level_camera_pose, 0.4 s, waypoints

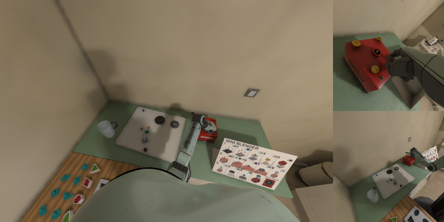R 324 810 471, 0 100 0, 98 0 21, 0, tips 42 93 114, 35 127 146, 7 48 77, -13 45 71. Base. Head -29 49. Camera 953, 0 76 65, 100 0 0
R581702368500600500598500521000t500500500i500500500m500500500r500500500 B500500500 E500500

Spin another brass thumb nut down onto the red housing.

R588703361500600500598500521000i502505498
